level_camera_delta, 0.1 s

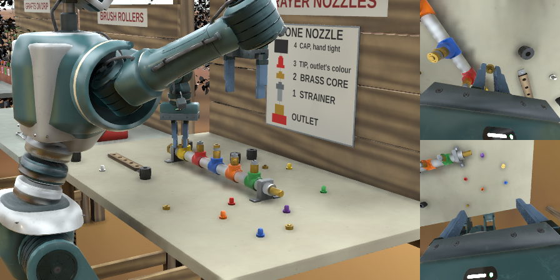R 79 183 1379, 0 100 0, 53 0 -85, 110. L -87 398 1786, 1 100 0, -99 1 12, 18. Base. Camera 499, 0 21 98, 100 0 0

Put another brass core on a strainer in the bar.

R500500500 L529479533500500500482 B500500500
